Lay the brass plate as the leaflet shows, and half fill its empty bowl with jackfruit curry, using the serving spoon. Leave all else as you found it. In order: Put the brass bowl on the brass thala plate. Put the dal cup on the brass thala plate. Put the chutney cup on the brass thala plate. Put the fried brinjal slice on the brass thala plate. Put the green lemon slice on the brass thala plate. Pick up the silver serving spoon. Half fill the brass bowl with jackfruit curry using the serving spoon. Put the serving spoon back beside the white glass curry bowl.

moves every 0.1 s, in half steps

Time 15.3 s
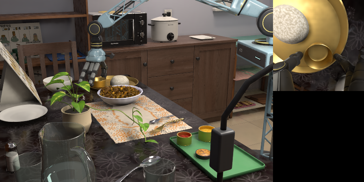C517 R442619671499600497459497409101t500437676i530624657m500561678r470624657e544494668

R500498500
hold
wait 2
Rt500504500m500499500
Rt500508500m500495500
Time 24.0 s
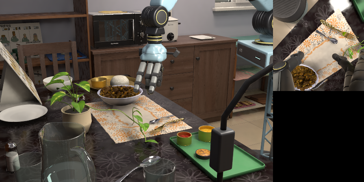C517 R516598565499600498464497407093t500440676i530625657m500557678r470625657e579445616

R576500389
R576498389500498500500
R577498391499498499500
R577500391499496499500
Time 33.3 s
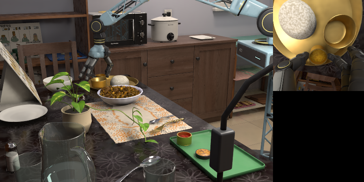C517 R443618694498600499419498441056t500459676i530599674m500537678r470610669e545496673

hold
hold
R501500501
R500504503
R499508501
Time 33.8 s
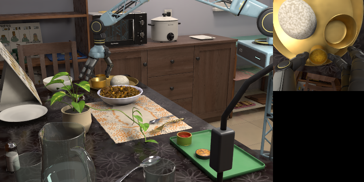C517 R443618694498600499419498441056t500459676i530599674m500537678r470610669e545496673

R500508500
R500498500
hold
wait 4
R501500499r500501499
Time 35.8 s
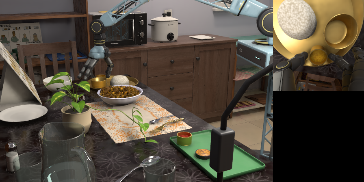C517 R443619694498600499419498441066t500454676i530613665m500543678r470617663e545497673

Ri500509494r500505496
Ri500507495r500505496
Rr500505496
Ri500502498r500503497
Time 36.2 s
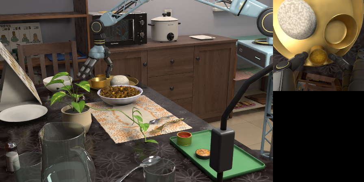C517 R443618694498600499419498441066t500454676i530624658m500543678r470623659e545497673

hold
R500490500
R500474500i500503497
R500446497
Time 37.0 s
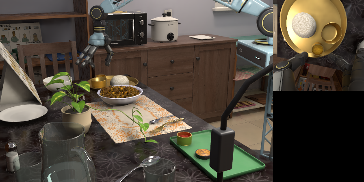C517 R444598692497600499419497441066t500454676i530622659m500543678r470624657e550484670

R529450433499494499500
R543476408500492500500
R553490389500490500500
R559498378499488499500
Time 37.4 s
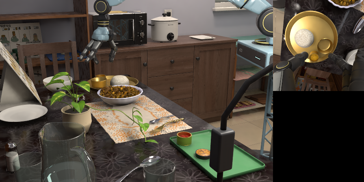C517 R453591674497600498423497436066t500454676i530622659m500543678r470624657e557470662

R557498377500488497500
R557498377500490497500
R559498375500490500500
R559500378500490500500
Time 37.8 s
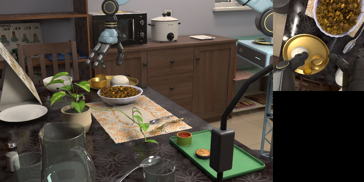C517 R465591647497600498428497431066t500454676i530622659m500543678r470624657e563459651

R559500378499488499500
R557498377499488499500
R557498377499488499500
R559498375500488497500
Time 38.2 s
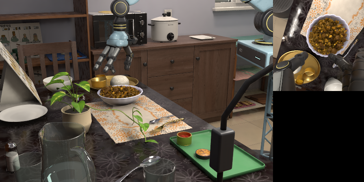C517 R478591621498600498434497425066t500454676i530622659m500543678r470624657e569452639

R557500377500490497500
R557500377500490500500
R559498378500488500500
R559498375500488500500
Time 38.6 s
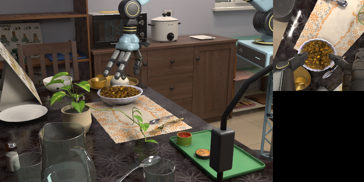C517 R490591595498600498441497420066t500454676i530622659m500543678r470624657e574448627

R559500375499490499500
R557500377499490499500
R557500379499488499500
R557498377500488500500
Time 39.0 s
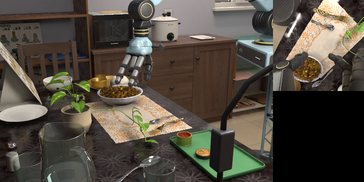C517 R502591569499600498447497415066t500454676i530622659m500543678r470624657e578446615

R557498377500488500500
R559498375500488500500
R557500377499490499500
R557500377499490499500
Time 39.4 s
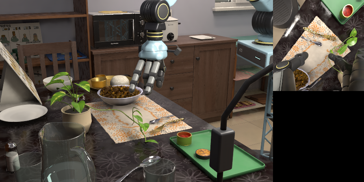C517 R515591543499600498454498411066t500454676i530622659m500543678r470624657e581447602

R557500379499490501500
R557502379499488501500
R556506381500488500500
R550526392500490500500
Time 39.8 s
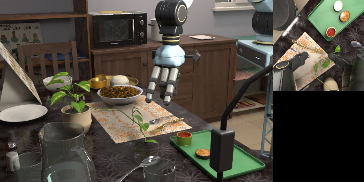C517 R527592517499600498462498408066t500454676i530622659m500543678r470624657e584451589

R543552408499492501500
R534572429497494500500
R525580449497496500500
R517568466497496500500
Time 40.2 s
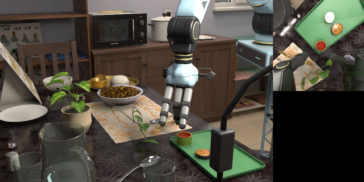C517 R534605501499600498466498406066t500454676i530622659m500543678r470624657e582461576

R511548477
R504524490
R501510499
R500500503500500500500
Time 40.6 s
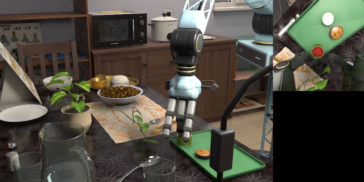C517 R536612497499600497467497406066t500454676i530622659m500543678r470624657e581465572

hold
hold
R501504501500494500500i500502498m500499500
R503512500500490500500t500502500m500497500
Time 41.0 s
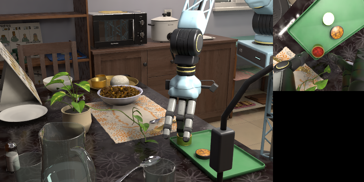C517 R536612498499600497468497405066t500454676i530622659m500543678r470624657e581465573

R503524500500488500500t500505500i500499500m500493499r500496504
R501532501500488500500t500501500i500503497m500499500r500501500
R501532501t500501500i500505496
R501526501i500505496
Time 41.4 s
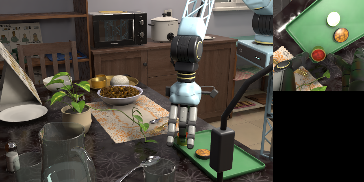C517 R536618498500600498476498403060t500457676i530621661m500540678r470624658e578469571

R500514500i500504496
Rm500501500
Ri500502498
Ri500503497
Rt500502500m500498500
Rt500505500m500494500
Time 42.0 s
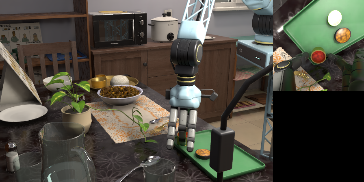C517 R536620498500600498475497403061t500457676i530621660m500541678r470624658e578470571

Rt500509500m500491500
Rt500511500m500489500
Rt500502500m500498500
Rt500503499i500502498m500494498r500498501
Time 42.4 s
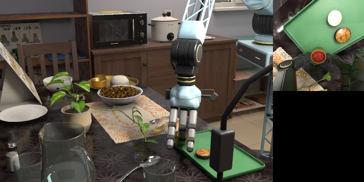C517 R536620498500600497475497403046t500464676i530621660m500533679r470624658e578470571

Rt500504499i500497502m500492498r500494505
Rt500506499i500495504m500491498r500492506
Ri500495504r500495504
Ri500498502r500497502
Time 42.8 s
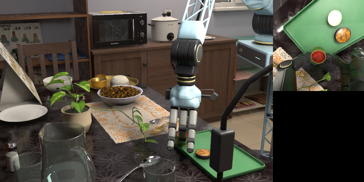C517 R536620498500600497475497403045t500464676i530613667m500532678r470612668e578470571

Ri500499501
R501498501
R501486501
R499468501i500499500r500503498
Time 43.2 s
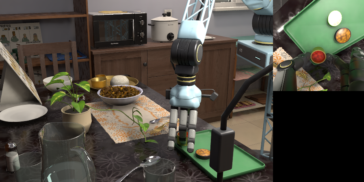C517 R536619498500600497475497403045t500464676i530611668m500532678r470608671e578469571

R497440503
R497418506
R496408516500504500500
R490414530500508500500
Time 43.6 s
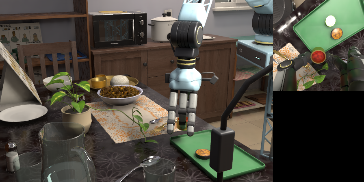C517 R536604499499600497475497403045t500464676i530605672m500532678r470609669e582460577

R481438554500512500500
R471462578500516500500
R462484601501520499500
R457494615501524499500
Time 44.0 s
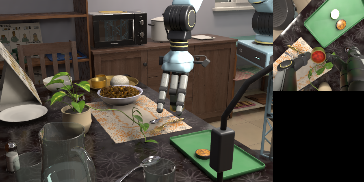C517 R530595515498600497464497407045t500464676i530605672m500532678r470609669e585452587

R455500625501526499500
R454498626500526500500
R454498626500524500500
R453498625501524499500
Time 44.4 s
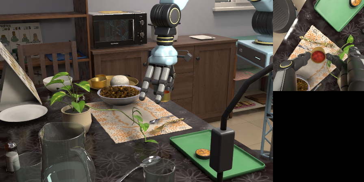C517 R520595541498600497447496415045t500464676i530605672m500532678r470609669e583446600

R455500625501526499500
R455500625501526499500
R455500625500526500500
R453498625501526501500
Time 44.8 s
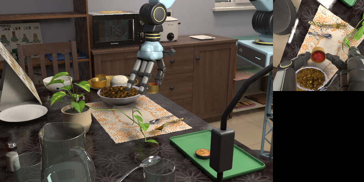C517 R511595567498600497432497427045t500464676i530605672m500532678r470609669e581444612

R454498626503526500500
R455498625501526499500
R454500623500526500500
R453500625501526501500
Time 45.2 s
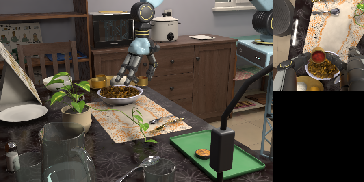C517 R501595594498600498419497441045t500464676i530605672m500532678r470609669e579444623

R454500623501526501500
R455500625500526500500
R454500626500524500500
R454500626500524500500
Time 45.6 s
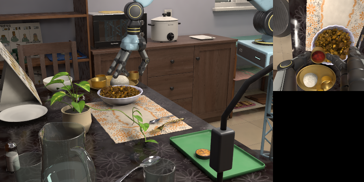C517 R491595620498600499410497457045t500464676i530605672m500532678r470609669e575446633

R454500623501526501500
R455498625501526501500
R455500625500526500500
R453500625500526500500
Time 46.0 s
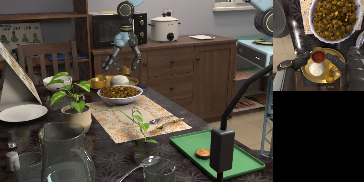C517 R481595647498600499403497475045t500464676i530605672m500532678r470609669e570450644

R454500623501526501500
R454498623501526501500
R455500625501526501500
R454502626501524501500
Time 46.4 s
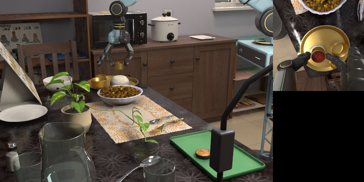C517 R471595673498600500400498494045t500464676i530605672m500532678r470609669e564458654

R457514620501524501500
R458526613500524500500
R465544595500520500500
R472552574501514501500
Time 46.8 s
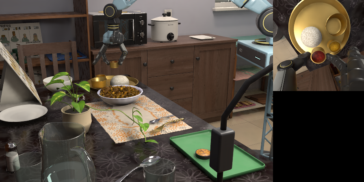C517 R462600697498600500401498511045t500464676i530605672m500532678r470609669e557470665

R483546545501510501500
R490530527
R496514513500502503500
hold
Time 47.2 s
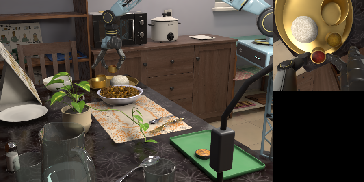C517 R460607704498600500401498516045t500464676i530605672m500532678r470609669e553478669

R501500499501500501500
hold
hold
R499508499
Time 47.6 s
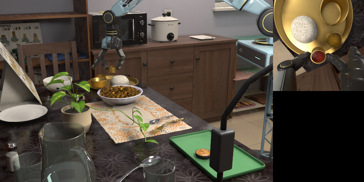C517 R460607704497600500401497516045t500464676i530605672m500532678r470609669e553477669

R496518496
R494534494
R496542496
R499542499
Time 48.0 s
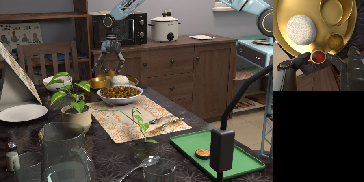C517 R459614703497600500401497516045t500464676i530605672m500532678r470609669e551481669

R500532500
R500522500
R500514500
R501508499
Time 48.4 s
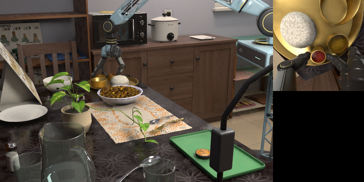C517 R459619703497600500401497516045t500464676i530605672m500532678r470609669e549485669

hold
hold
R500498500
Rt500504499i500505497m500495499r500501499
Rt500501500i500502499m500498500
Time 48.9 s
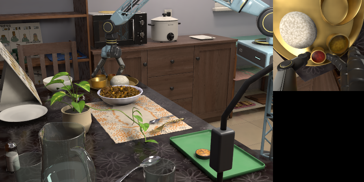C517 R459620703497600500401497516045t500464676i530605672m500533678r470609670e549485669

Rt500499500i500499500m500501500r500501500
Ri500498501
Rt500499500
Rt500499500m500501500r500501499
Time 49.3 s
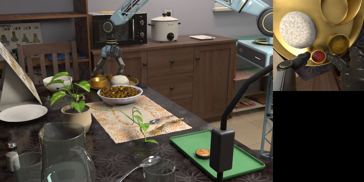C517 R459620703497600500401497516048t500463676i530605672m500534678r470609669e549485669

Rt500496500i500502499m500503500r500500501
Rm500504500r500499501
Rt500498500i500506496m500503500r500505497
Ri500511492r500508494
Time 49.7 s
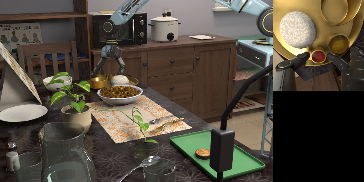C517 R459620703497600500401497516054t500460676i530609669m500538678r470610669e549485669

Rr500511492
Ri500509492r500506495
Ri500508493r500506495
Ri500507494r500507494
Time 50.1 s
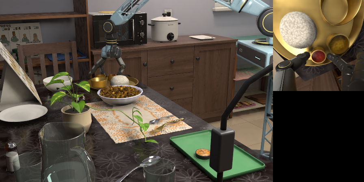C517 R459620703497600500401497516055t500460676i530621660m500538678r470620661e549485669

Ri500505496
hold
hold
R500486500r500501499
R501468499
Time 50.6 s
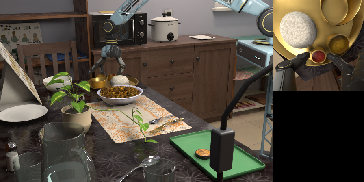C517 R459619703497600500401497516055t500460676i530625657m500538678r470624658e550484669

R501440496
R503420491500498500500
R508418477500494500500
R515430459499488499500
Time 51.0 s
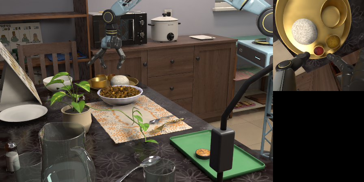C517 R460604701497600501401497514055t500460676i530625657m500538678r470625657e555475667

R525454432499482499500
R533476409500476500500
R543490388500470500500
R547496381500466497500
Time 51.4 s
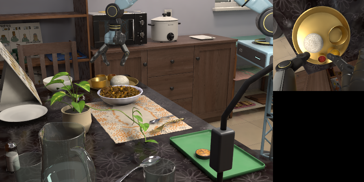C517 R467598683496600500400496497055t500460676i530625657m500538678r470625657e561463659

R549498377500466497500
R549500377500466500500
R549500374500466500500
R549498377499466499500
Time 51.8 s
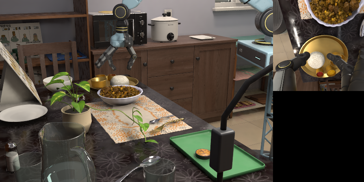C517 R477598657496600500404496472055t500460676i530625657m500538678r470625657e567454649

R546500377499466499500
R547500378499468499500
R547498375499468499500
R549498377500466497500
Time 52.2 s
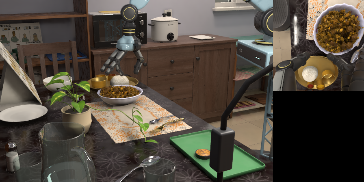C517 R487598630497600498414497449055t500460676i530625657m500538678r470625657e572449640

R549498377501466499500
R549500377500466500500
R546500377499466499500
R546500377499466499500
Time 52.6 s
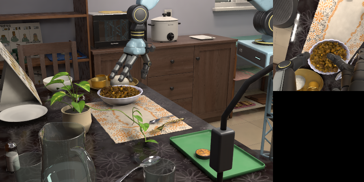C517 R497597604498600499429497429055t500460676i530625657m500538678r470625657e576446630

R549500377499466499500
R549500377500468500500
R547498378500466500500
R547500375499466499500
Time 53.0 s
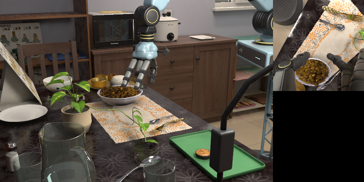C517 R508598578498600498449498414055t500460676i530625657m500538678r470625657e578445619

R547500375499466499500
R547500378499466499500
R547498375499466501500
R547500378499466501500
